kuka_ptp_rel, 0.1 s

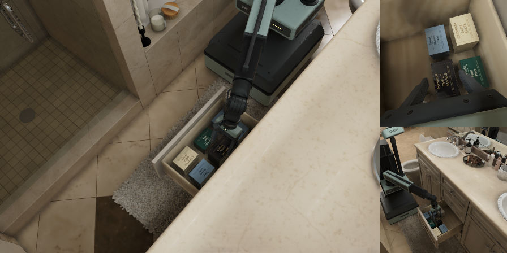R joints -25 180 -9 -72 26, 775 292 114, 34 0 -94, 0 -100 0, 80. Torso joints 206. Camera 1265 654 1576, -29 -32 -90, -66 75 -6

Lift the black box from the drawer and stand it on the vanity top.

; hold
